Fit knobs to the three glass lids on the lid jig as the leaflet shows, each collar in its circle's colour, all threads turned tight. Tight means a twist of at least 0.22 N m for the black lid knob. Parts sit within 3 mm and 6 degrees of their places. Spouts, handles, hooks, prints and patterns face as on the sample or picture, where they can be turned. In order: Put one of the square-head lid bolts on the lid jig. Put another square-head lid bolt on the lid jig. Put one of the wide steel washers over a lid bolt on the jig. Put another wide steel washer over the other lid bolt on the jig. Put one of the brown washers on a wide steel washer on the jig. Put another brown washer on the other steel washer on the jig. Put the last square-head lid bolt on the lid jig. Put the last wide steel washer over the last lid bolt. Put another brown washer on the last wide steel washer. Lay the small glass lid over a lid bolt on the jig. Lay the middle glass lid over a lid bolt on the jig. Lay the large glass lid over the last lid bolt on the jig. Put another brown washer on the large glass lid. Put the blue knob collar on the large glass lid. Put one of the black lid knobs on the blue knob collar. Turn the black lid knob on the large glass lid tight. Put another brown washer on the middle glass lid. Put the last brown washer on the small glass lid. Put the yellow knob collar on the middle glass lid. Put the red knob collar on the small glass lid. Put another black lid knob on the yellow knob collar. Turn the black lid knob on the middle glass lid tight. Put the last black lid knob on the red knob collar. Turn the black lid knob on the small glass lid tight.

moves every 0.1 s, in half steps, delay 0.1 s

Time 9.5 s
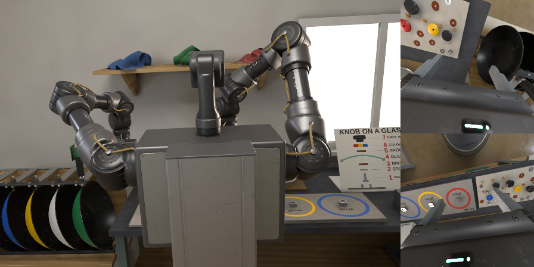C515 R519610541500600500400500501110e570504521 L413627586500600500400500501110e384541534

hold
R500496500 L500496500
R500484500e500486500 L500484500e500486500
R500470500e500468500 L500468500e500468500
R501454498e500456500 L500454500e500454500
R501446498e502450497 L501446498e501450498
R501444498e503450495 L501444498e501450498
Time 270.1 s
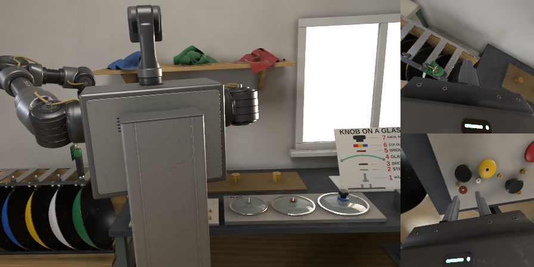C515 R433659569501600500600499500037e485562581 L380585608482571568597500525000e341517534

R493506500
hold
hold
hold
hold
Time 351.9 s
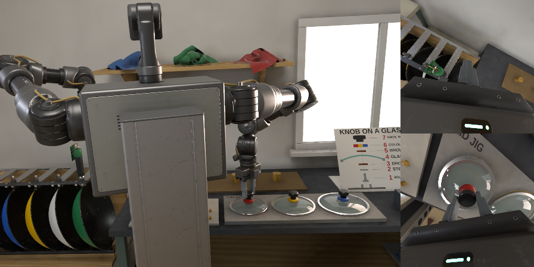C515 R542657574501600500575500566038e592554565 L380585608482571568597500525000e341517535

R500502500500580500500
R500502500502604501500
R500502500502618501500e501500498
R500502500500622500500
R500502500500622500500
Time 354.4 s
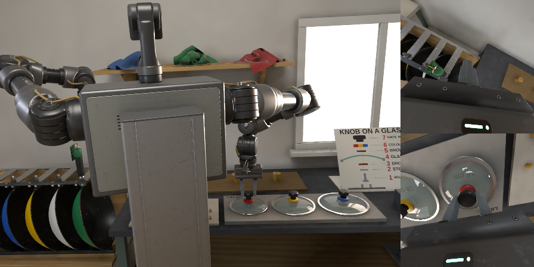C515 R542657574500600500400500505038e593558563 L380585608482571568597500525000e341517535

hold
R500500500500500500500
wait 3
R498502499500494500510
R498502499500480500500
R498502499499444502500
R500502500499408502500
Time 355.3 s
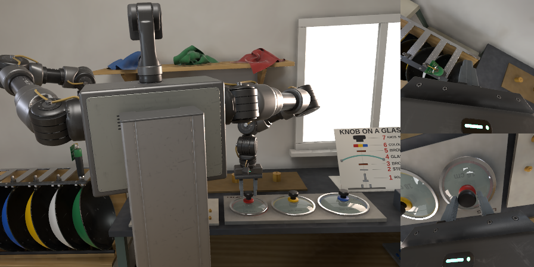C515 R542658574500600500401500490048e593558563 L380585608482571568597500525000e341517535

R501500498500388500500
R501500498500384500500e497490505
R500500500500384500500
R499498502500382500500
R500498500500384500500
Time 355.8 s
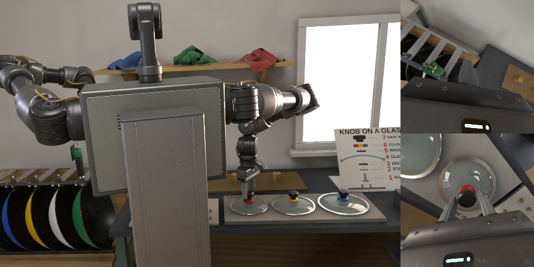C515 R542658574500600500453500412048e593557564 L380585608482571568597500525000e341517535

R500500500500382500500
R501500498500382500500e499496502
R500500500500382500500
R500498500500384500500
R500500500500382500500e495494504
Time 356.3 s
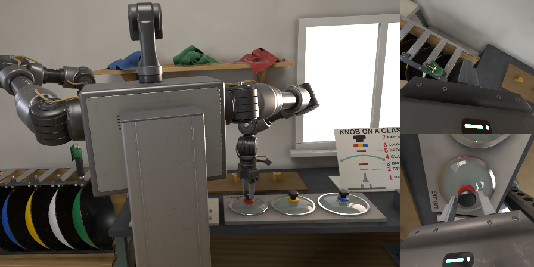C515 R542658574500600500540500408048e593556564 L380585608482571568597500525000e341517535

R500500500500382500500
R500500500500382500500
R500500500500384500500
R500500500500382500500e498494503
R500498500500382500500
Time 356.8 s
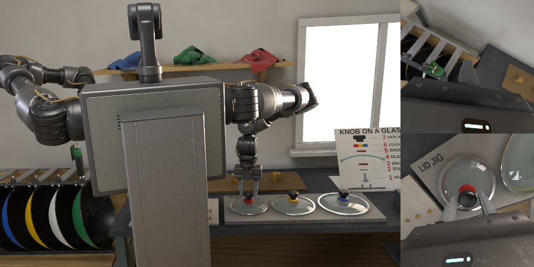C515 R542658574500600500599500484048e592556564 L380585608482571568597500525000e341517535

R500498500500382500500
R498498499500384500500
R500500500499382502500e496492502
R500500500499382502500
R500500500500382500500
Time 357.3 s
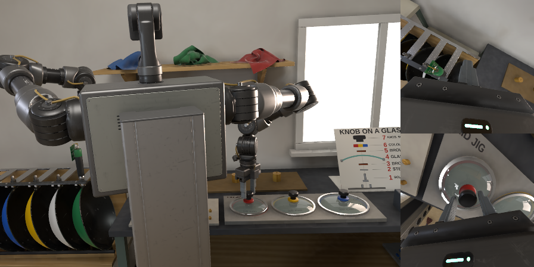C515 R542657574500600500558500582048e592554565 L380585608482571568597500525000e341516535

R498500499500382500500
R500500500500382500500
R500500500500384500500e498494503
R500498500500384500500
R500498500500382500500
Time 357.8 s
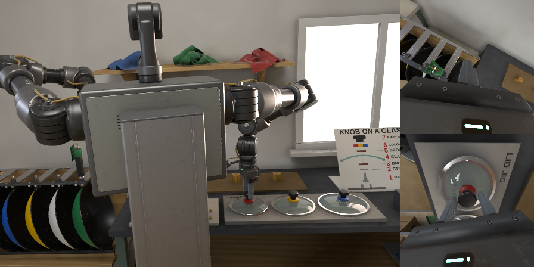C515 R542657574500600500472500596048e592554565 L380585608482571568597500525000e341517535

R500500500500388500500
R500500500500426500500
Re495494504
hold
hold
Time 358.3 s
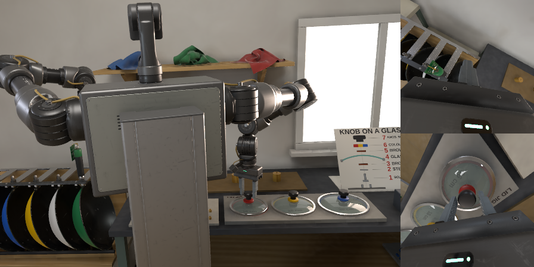C515 R542657574500600500421500561048e591552566 L380585608482571568597500525000e341517535

hold
R500500500500508500460
R500500500500522500460
R501500498500556500460
R500500500500590500490
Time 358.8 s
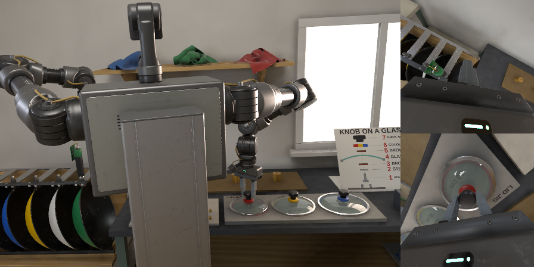C515 R542657574500600500427500569038e591552566 L380585608482571568597500525000e341517535

R500500500500612500490
R500500500500616500490e498504499
R498500499500618500500
R498500499500618500500
R498500499500618500500e500502500
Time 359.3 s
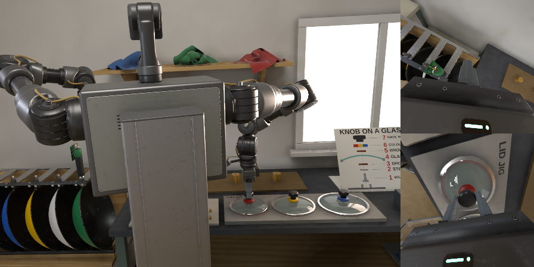C515 R542657574501600500513500599038e592554565 L380585608482571568597500525000e341517535

R498500499500618500500
R498500499500616500500
R498500499499616502500
R498500499501616503500e506502494
R498500499502616501500
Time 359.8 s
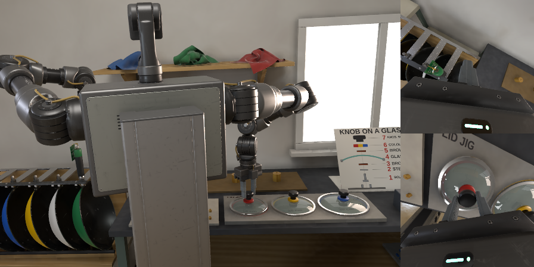C515 R542657574501600500591500542038e592555565 L380585608482571568597500524000e341517535

R498500499500618500500
R498500499500620500500
R498500499501618503500e500502496
R498500499502618501500
R497500501502618501500
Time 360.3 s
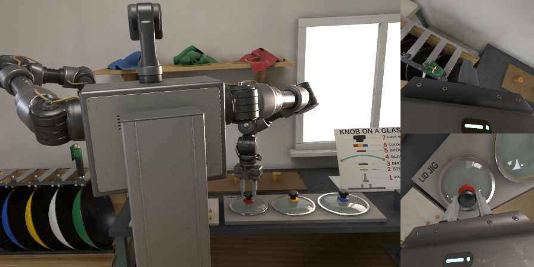C515 R542657574501600500584499446038e592556564 L380585608482571568597500525000e341517535

R497500501500616500500
R497500501501616503500
R497500501501618503500e502500497
R497500501502618501500
R497500501500616500500
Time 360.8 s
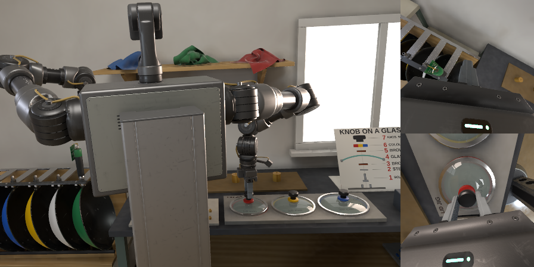C515 R542657574500600500500500400038e593557564 L380585608482571568597500524000e341517535

R497500501502618501500
R499500502502618501500
R499500502502616501500e502502497
R499500502500618500500
R499500502500618500500
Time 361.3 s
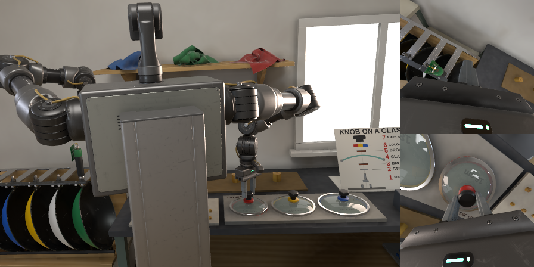C515 R542658574500600500416500446038e593558563 L380585608482571568597500525000e341517535

R500500500500610500500
R500500500502574501500e499502497
hold
hold
R500500500500500500500
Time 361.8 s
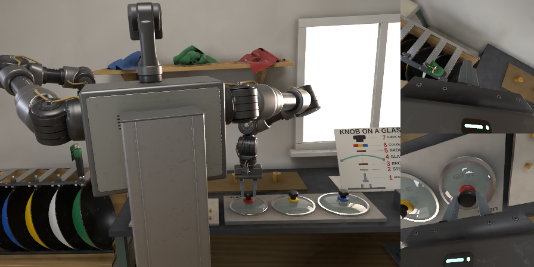C515 R542658574500600500400500506038e594558563 L380585608482571568597500525000e341517535

hold
R500500500500498500510
R500500500500492500500
R500500500500466500500
R500500500500426500500
R500500500500396500500e495496504
R500500500500386500500
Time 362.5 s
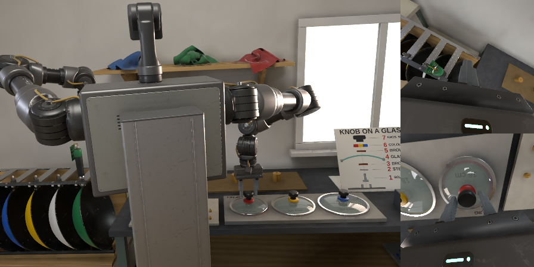C515 R542658574500600500402500482048e594558563 L380585608482571568597500525000e341517535

R498500499500384500500
R499500497500384500500
R500500500500382500500e497492505
R500500500500384500500
R500500500500382500500
